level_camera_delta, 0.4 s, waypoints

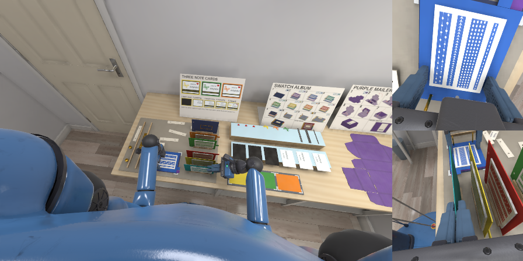R 74 750 243, -81 58 12, 12 -4 99, 5. L -216 832 326, 0 100 0, -13 0 -99, 94. Base. Head 11 57. Camera 860, 0 84 54, 100 0 0

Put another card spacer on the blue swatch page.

R500481500501501500495 L501476504500500500500 B500500500 E500500
